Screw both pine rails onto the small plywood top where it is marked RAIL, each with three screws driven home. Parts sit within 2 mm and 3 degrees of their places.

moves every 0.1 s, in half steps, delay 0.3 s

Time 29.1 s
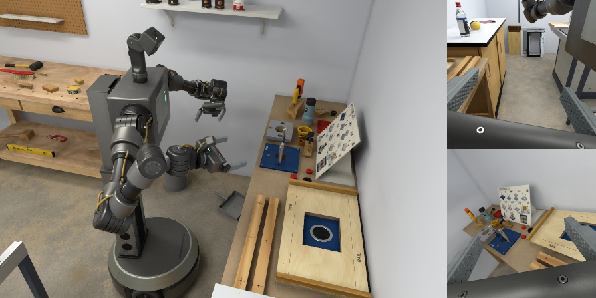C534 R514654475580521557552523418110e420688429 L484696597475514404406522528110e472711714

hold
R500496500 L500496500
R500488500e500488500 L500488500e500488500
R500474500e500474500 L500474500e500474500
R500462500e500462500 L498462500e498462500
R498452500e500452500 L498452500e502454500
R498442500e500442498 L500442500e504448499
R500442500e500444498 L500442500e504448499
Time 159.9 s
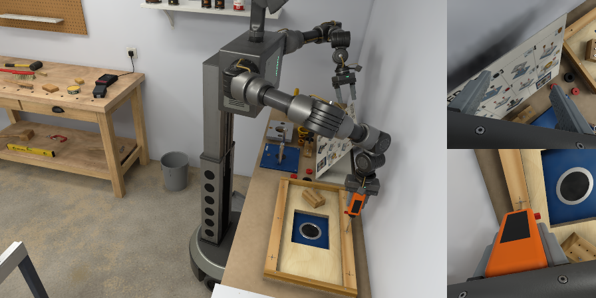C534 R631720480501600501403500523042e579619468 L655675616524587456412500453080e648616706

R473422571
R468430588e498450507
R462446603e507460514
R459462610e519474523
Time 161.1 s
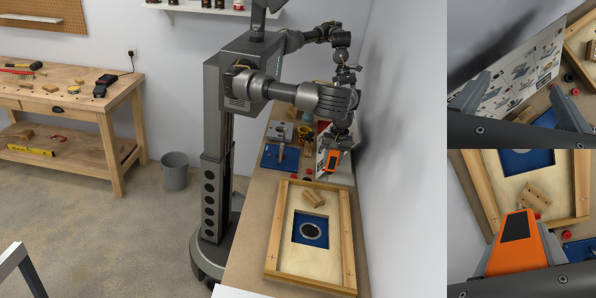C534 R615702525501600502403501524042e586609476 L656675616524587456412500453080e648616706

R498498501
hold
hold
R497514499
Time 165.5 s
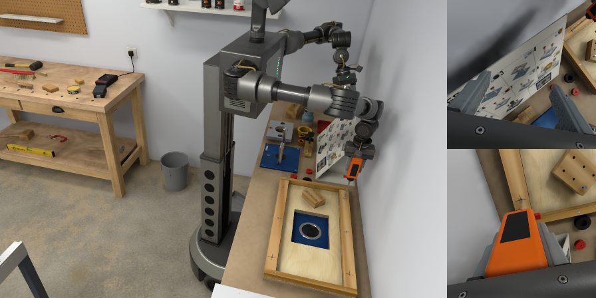C534 R644715530501600503403500524042e599618495 L656675615523587456412500453080e648616706

hold
hold
R500506500
R500518500
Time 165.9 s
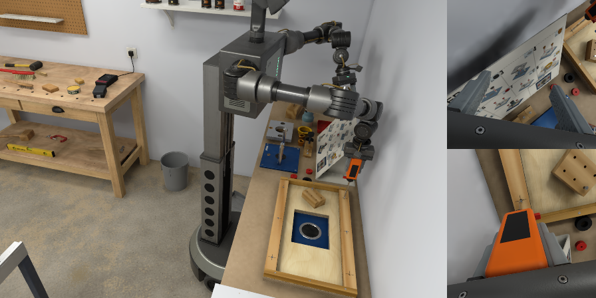C534 R644716530501600503403500524042e599619495 L656675616524587456412500453080e648616706

R500526500
R498528501
R500530500
R501532497
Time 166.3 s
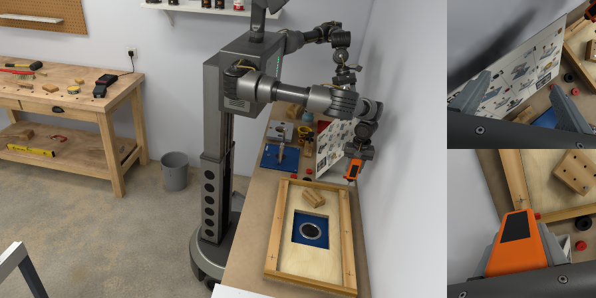C534 R644716530501600502403501524042e600619495 L655675616524587456412500453080e648616706

hold
R499534498
hold
hold
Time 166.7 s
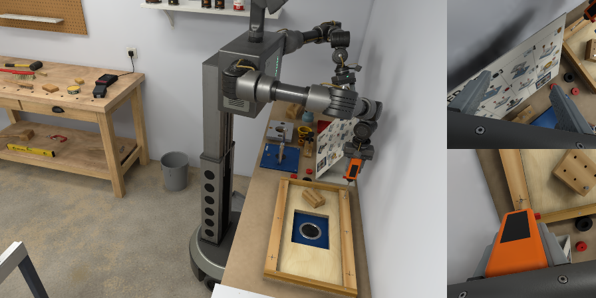C534 R644716530501600502403501524042e600620496 L655675616524586456412500453080e648616706

R501532497
R501532497
R501532497
R501534497
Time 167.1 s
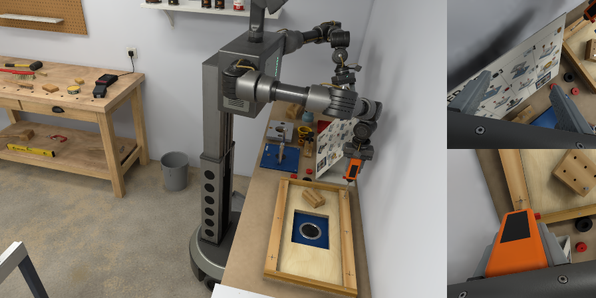C534 R644716530501600501403501524042e600620496 L655675616524586456412500453080e648616706

hold
hold
R502532499
R502532499
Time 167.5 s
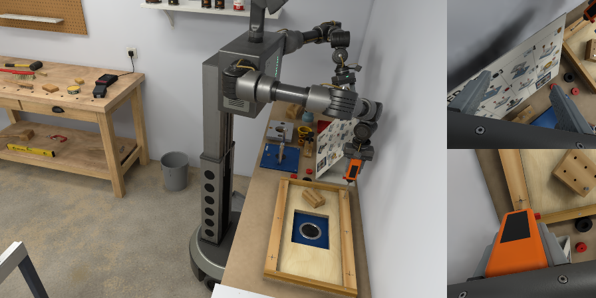C534 R644717530501600502403500524042e600620496 L655675616524586456412500453080e648616706

R502534499
hold
hold
R501534497
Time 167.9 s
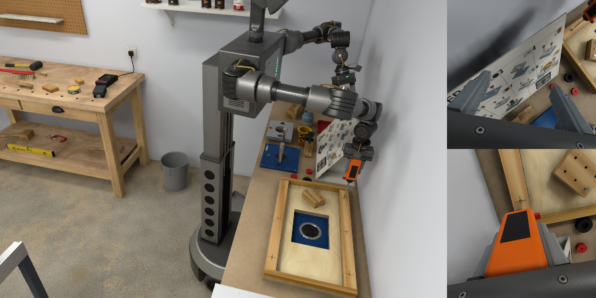C534 R644717530500600501403500524042e600621496 L655675616524586456412500453080e648616706

hold
R502534499
R502534499
hold
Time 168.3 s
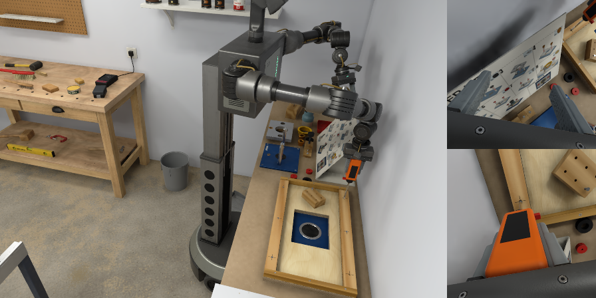C534 R644718530501600501403500523042e600621496 L655675616524586456412500453080e648616706

R501534497
R501534497
hold
R502534499
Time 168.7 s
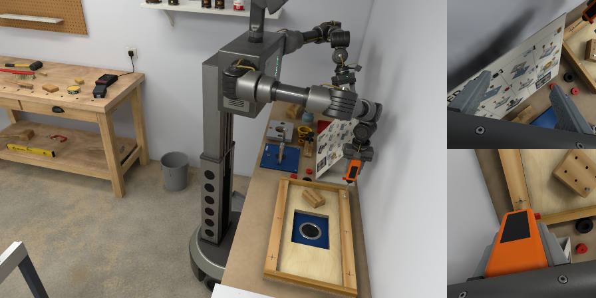C534 R644718530501600501403500523042e600621497 L655675616524586456412500453080e648616706

R502534499
R502534499
hold
R501534497
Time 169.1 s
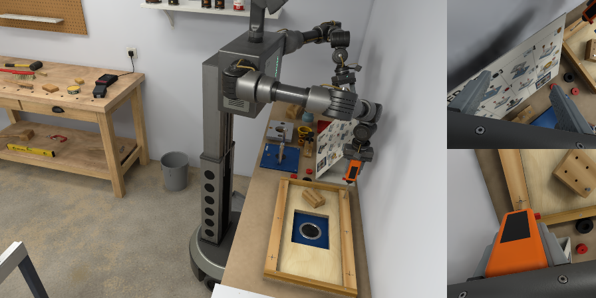C534 R644718530500600501403500523042e600621497 L655675616524586456412500453080e648616706

R501534497
R501534497
R502534499
R502534499
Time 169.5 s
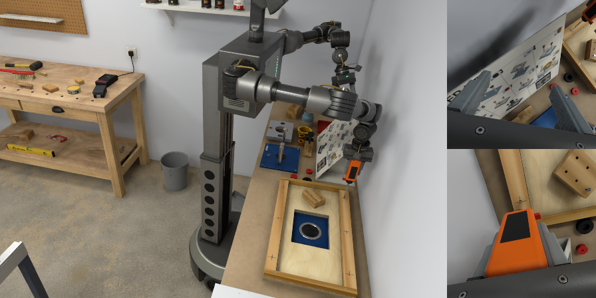C534 R644719530500600501403500523042e600622497 L655675616524586456412500453080e648616706

R502534499
hold
R501534497
R501534497
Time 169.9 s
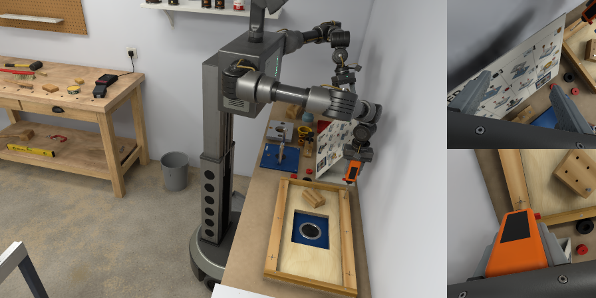C534 R644719530501600501403500523042e601622497 L655675616524586456412500453080e648616706

R502534499
R502534499
R502534499
hold
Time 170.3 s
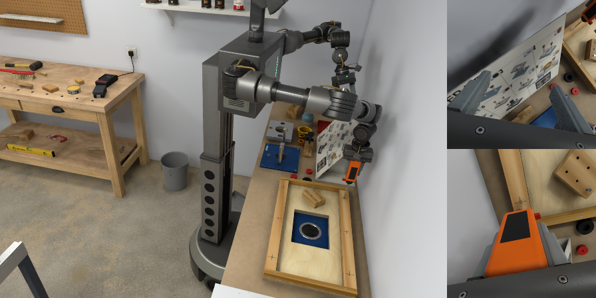C534 R644719530501600501403500523042e600622497 L655675616524586456412500453080e648616706

R502534499
R501534497
R501534497
R502534499
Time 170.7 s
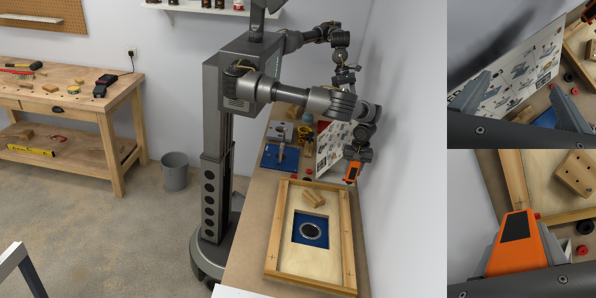C534 R644720530500600501403500523042e601622497 L655675616524586456412500453080e648616706

R502534499
hold
hold
hold
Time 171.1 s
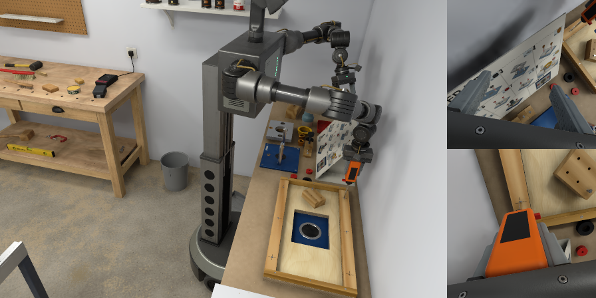C534 R644720530501600501402500522042e601623497 L655675616524586456412500453080e648616706

R502512499
R500488500
R501460502
R495434504
R467412510
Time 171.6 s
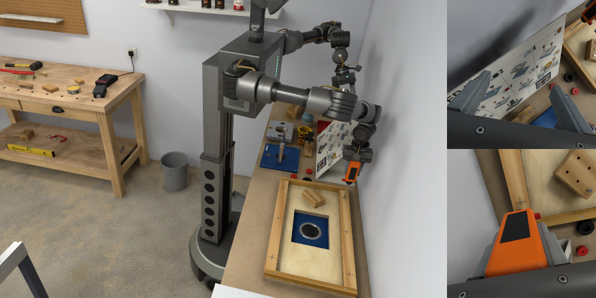C534 R644720530501600501403501523042e600623497 L655675616524587456412500453080e648616706

R436406517e474432463
R410416522e471438461
R394440525e471438466
R388490525e479466476
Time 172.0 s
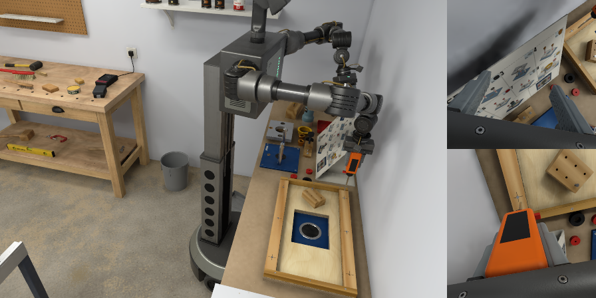C534 R640707531501600503403501524042e598615493 L656675616523587456412500453080e648616706

R390536525e490506484
R412552521
R440544515501498502500
R467526508
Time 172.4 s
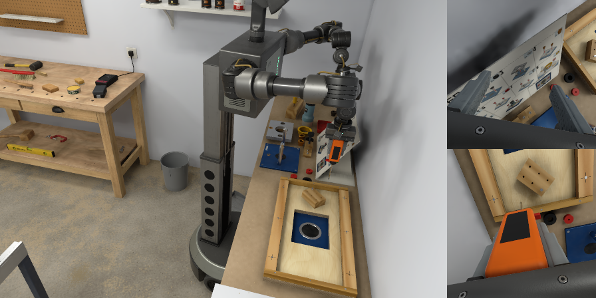C534 R620699536502600503403501524042e593604486 L656675615523587456412500453080e648616706

R486510503
hold
hold
R497514499
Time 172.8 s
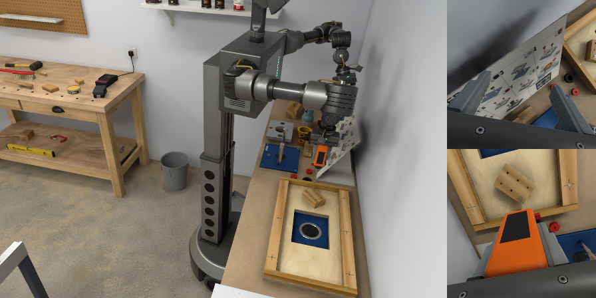C534 R609706539501600503403500523042e593610485 L656675616523587456412500453080e648616706

R497528497
R497532497
R499524498
R500518500
R498514501
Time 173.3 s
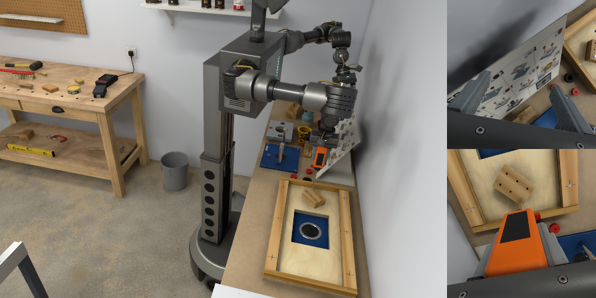C534 R608709539501600503403500524042e593613484 L656675616523587456412500453080e648616706

R498510501
R500510500
R499510498
R499510498
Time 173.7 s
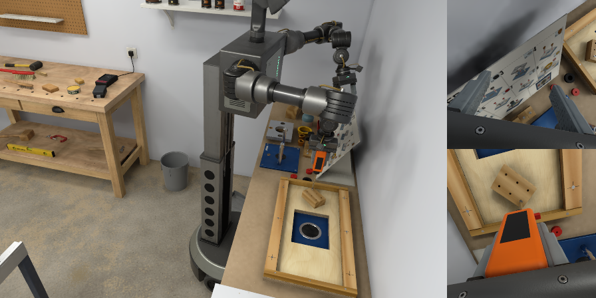C534 R609713538501600503403500523042e593616485 L656675615523587456412500453080e648616706

hold
hold
hold
hold
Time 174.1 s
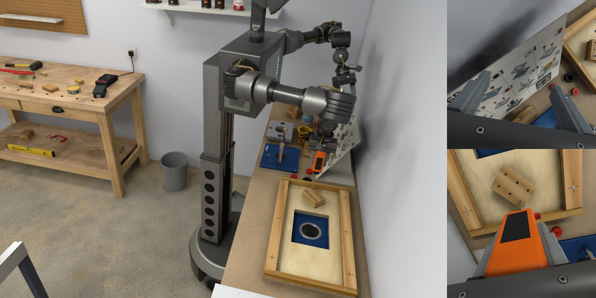C534 R608714539501600503403500523042e593617485 L656675616524587456412500453080e648616706

hold
R499482498
R499454498
R502428499e490438497
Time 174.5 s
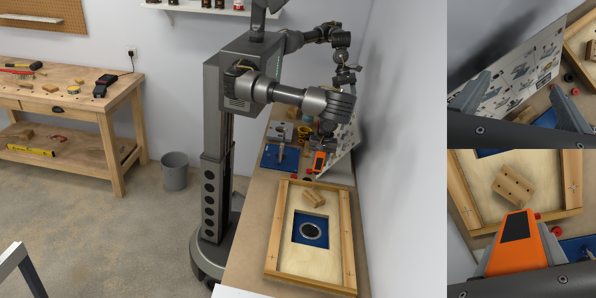C534 R608714539501600503403500523042e593617485 L656675616524587456412500453080e648616706

R499420496e487434492
R503426471e472440476
R506438440e454448455
R511464407500502500500
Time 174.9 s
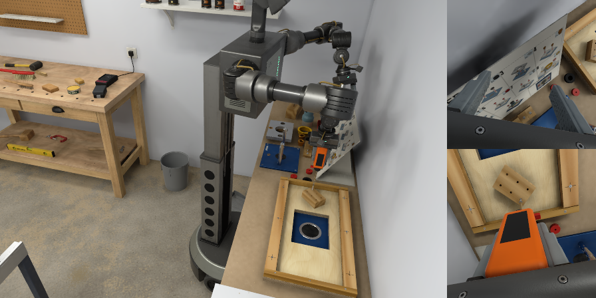C534 R609707538501600503403500523042e592611484 L656675615523587456412500453080e648616706

R515480386
R514492378500504500500
R514496378
R514498380e439500450
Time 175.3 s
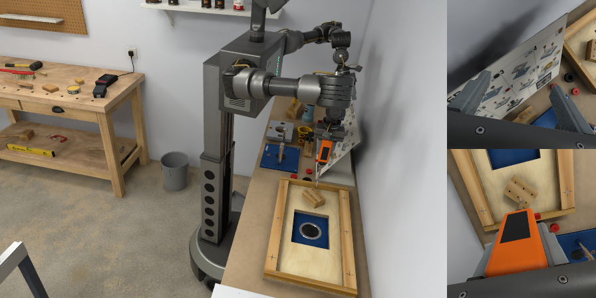C534 R610695528501600503403500524042e584601476 L656675616523587456412500453080e648616706

R515498382e445500458
R513500383e452500466
R513504383e458506471
R512506381e467506478
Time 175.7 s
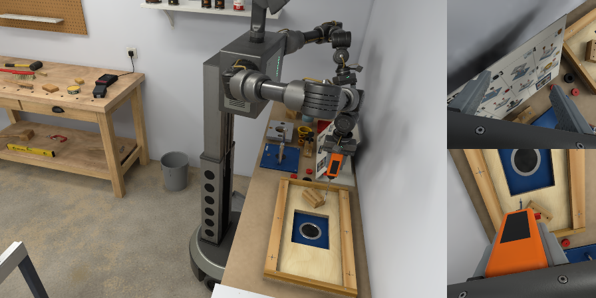C534 R613694504501600503403500525042e571601463 L656675615523587456412500453080e648616706

R512508379e475508483
R511510381500498500500e483506489
R511514383
R509520384497498499500
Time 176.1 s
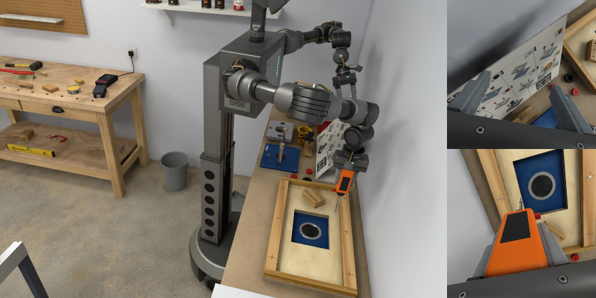C534 R616695480501600503403500525042e562602457 L656675615524587456412500453080e648616706

R509526384497498499500
R508530387
R506536394
R505532413
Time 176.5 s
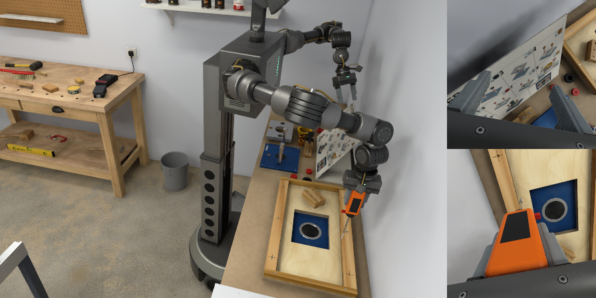C534 R618698456501600504403500524042e560605456 L656675616524587456412500453080e648616706

R505526437e532548518
R503512467e520532514
hold
hold
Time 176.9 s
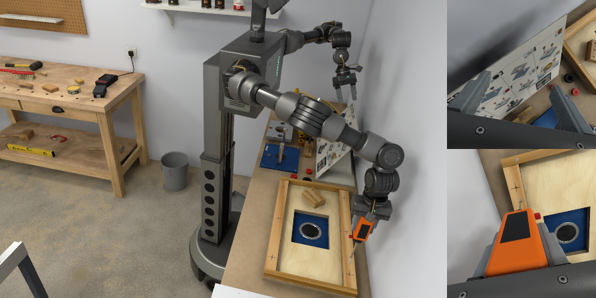C534 R619705434501600504403500524042e566612458 L656675615524587456412500453080e648616706

hold
hold
hold
R501512502
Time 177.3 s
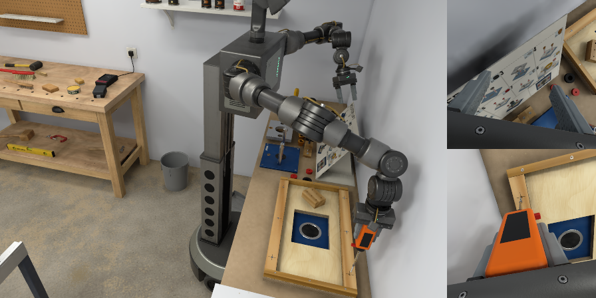C534 R619707430501600503403500524042e568616459 L656675615523587456412500453080e648616706

R501524502
R500534500
R499532498e506534504
R498530501e505534502
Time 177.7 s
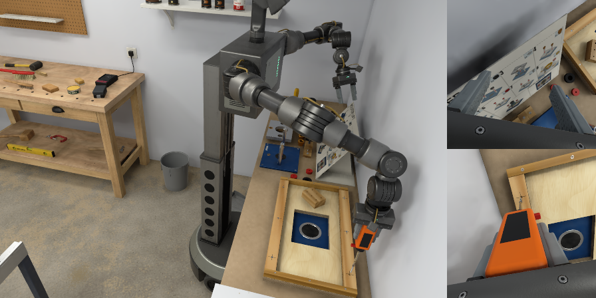C534 R619709430501600503403500524042e568617459 L656675615523587456412500453080e648616706

R498522501e504522501
Re501508502
R500500500
hold
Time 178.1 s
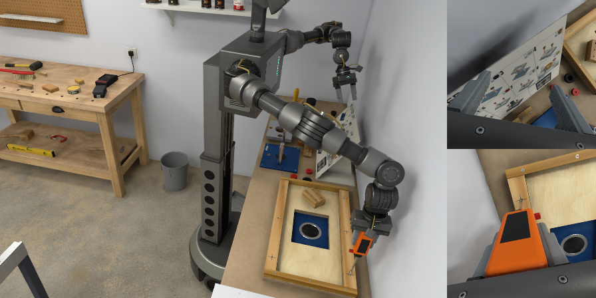C534 R619715430501600503403500524042e570623460 L656675615523587456412500453080e648616706

R500500500
hold
R500506500
R500518500
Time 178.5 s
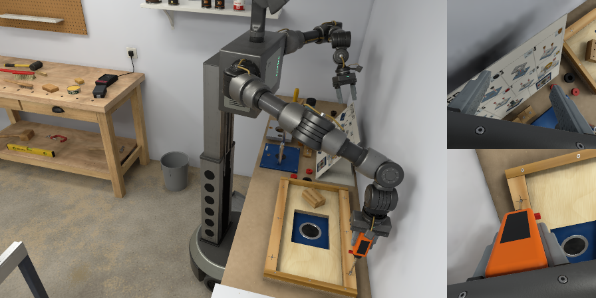C534 R619716430501600503403500524042e570624460 L656675616524587456412500453080e648616706

R498526501
R500530500
R499532498
R501534497
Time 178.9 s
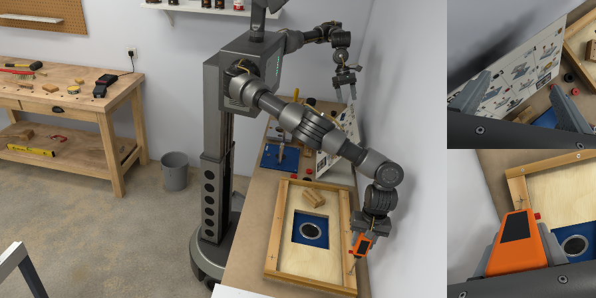C534 R619716430501600503403500524042e570625461 L655675616524586456412500453080e648616706

R499536498
R499538498
hold
hold
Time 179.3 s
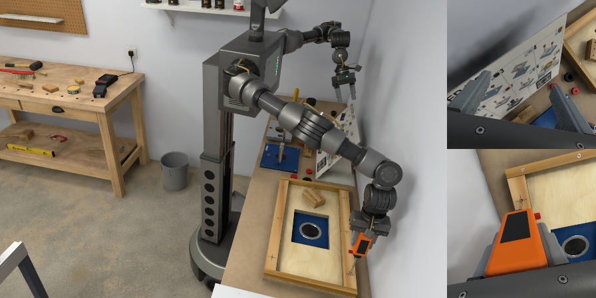C534 R619716430501600502403501524042e571625461 L655675617524586456412500453080e648616706

hold
R501538496
R501538497
hold
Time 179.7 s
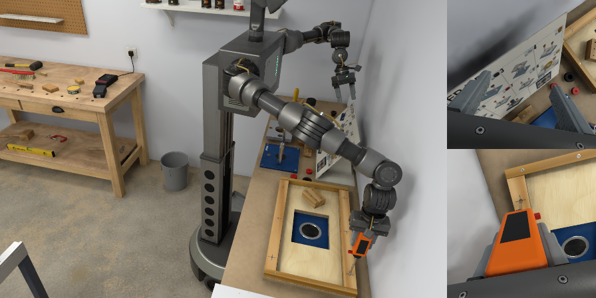C534 R619717431501600502403501523042e571626461 L655675617524586455412500453080e648616706

hold
hold
R499538498
hold
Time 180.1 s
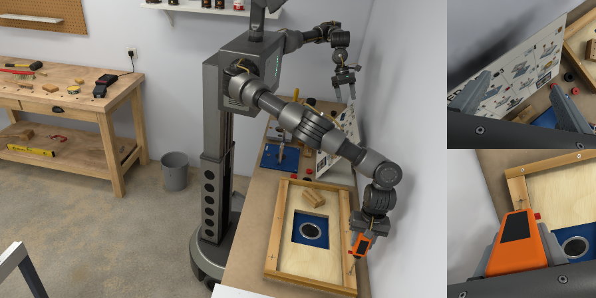C534 R619717431501600501403500523042e571626461 L655675617524586455412500453080e648616706

hold
R502538499
hold
R502538499
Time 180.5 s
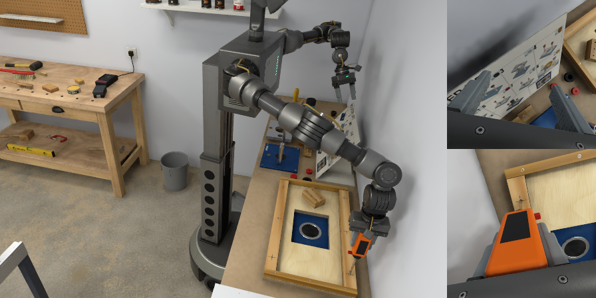C534 R619717431501600501403501523042e571626461 L655675617524586455412500453080e648616706

hold
R499538498
hold
R499538498
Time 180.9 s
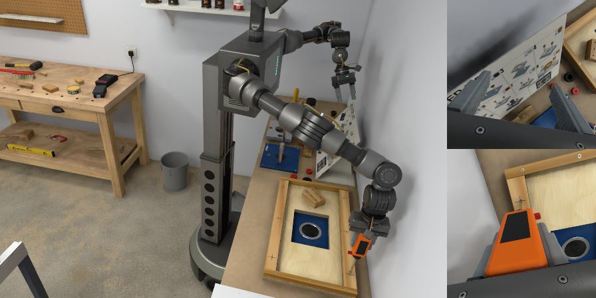C534 R619718431501600501403500523042e571626461 L655675617524586455412500453080e648616706

hold
R502538499
R502538499
hold
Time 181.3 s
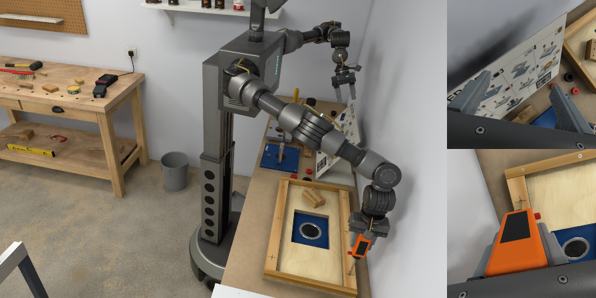C534 R619718431501600501403501523042e571627461 L655675617524586456412500453080e648616706

R499538498
R499538498
R499538498
R500538500
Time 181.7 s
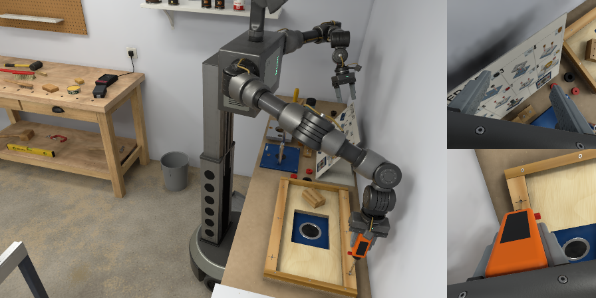C534 R619718431501600501403500523042e571627461 L655675617524586456412500453080e648616706

R500538500
R502538499
R501540497
hold
